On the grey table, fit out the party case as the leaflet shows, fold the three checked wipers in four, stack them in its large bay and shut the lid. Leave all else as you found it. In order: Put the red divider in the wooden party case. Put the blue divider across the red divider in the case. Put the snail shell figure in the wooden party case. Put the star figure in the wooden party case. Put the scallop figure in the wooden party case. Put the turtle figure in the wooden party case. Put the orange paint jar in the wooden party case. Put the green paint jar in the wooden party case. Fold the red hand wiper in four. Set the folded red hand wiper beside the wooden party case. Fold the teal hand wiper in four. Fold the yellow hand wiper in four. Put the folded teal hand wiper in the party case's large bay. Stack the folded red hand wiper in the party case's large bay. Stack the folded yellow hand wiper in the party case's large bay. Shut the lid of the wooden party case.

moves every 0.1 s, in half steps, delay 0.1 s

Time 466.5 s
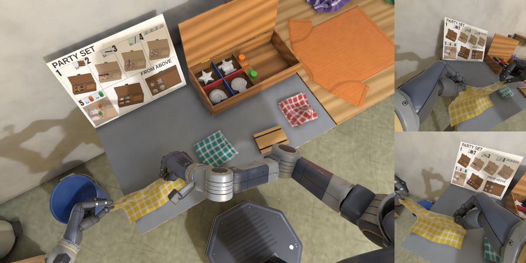C572 R472692277457588479448495585000t516538625i524548625m507550626r490543556l478542551e567696290 L430692254570557543548506413000t515460626i526449626m505452625r490457556l478459551e461689161

R519458467497500505500 L518456465
R519458467497500505500 L519456467
R519458467497500503500 L517458467
R516460470497500503500 L516462470e504480480
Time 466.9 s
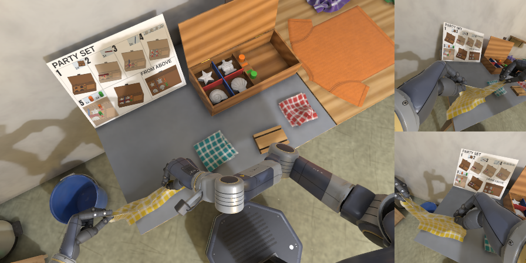C572 R476683270454586478449495586000t516538625i524548625m507550626r490543556l478542551e564693290 L434683246570557543548506413000t515460626i526449626m505452625r490457556l478459551e464687155

R515466474497500505500 L515466474
R513474481 L512474479
R510482486499498503500 L510482486
L506490494
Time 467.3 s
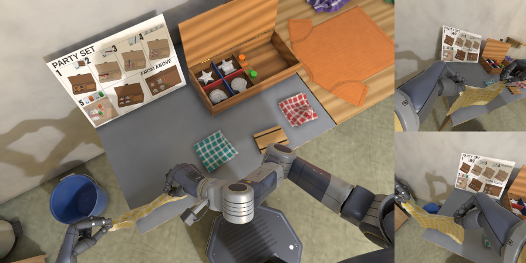C572 R478676265451584476449494586000t516538625i524548625m507550626r490543556l478542551e561690288 L436677241570557543548506413000t515460626i526449626m505452625r490457556l478459551e465684151

R503498497
L502498499
hold
hold
